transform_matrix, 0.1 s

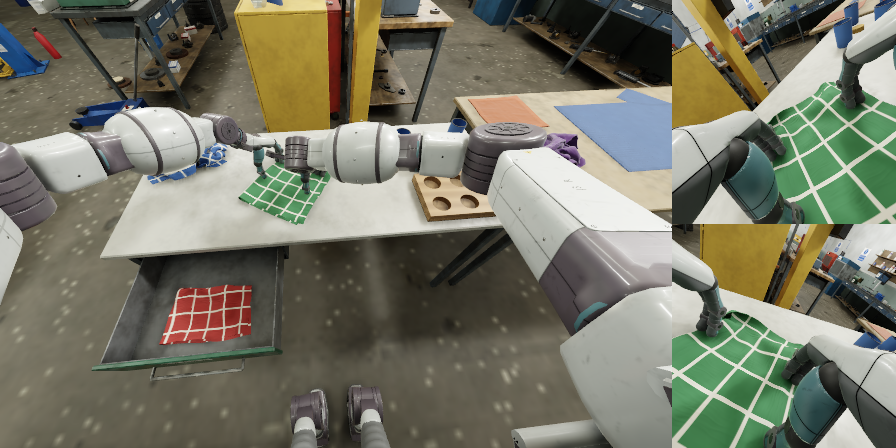R 786 23 829, 4 7 -100, 88 -48 0, 80, tips 21 8 153, 30 108 155, 6 108 155. L 877 184 828, -5 -7 -100, -82 57 0, 80, tips 22 -8 153, 29 -108 154, 6 -108 154. Base. Camera 179 -6 1444, 55 -5 -84, -9 -100 0
right matrix: 0.480 0.876 0.043 0.786 0.873 -0.482 0.072 0.023 0.084 0.003 -0.996 0.829; gripper: 0.080; thumb: 0.021 0.008 0.153; index: 0.030 0.108 0.155; middle: 0.006 0.108 0.155
left matrix: -0.568 -0.822 -0.047 0.877 -0.819 0.570 -0.068 0.184 0.083 0.000 -0.997 0.828; gripper: 0.080; thumb: 0.022 -0.008 0.153; index: 0.029 -0.108 0.154; middle: 0.006 -0.108 0.154
base: 0.000 0.000 0.000

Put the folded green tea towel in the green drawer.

right matrix: 0.480 0.876 0.045 0.786 0.873 -0.483 0.071 0.022 0.084 0.005 -0.996 0.822; middle: 0.006 0.109 0.154
left matrix: -0.569 -0.821 -0.045 0.878 -0.818 0.571 -0.068 0.184 0.081 -0.002 -0.997 0.822
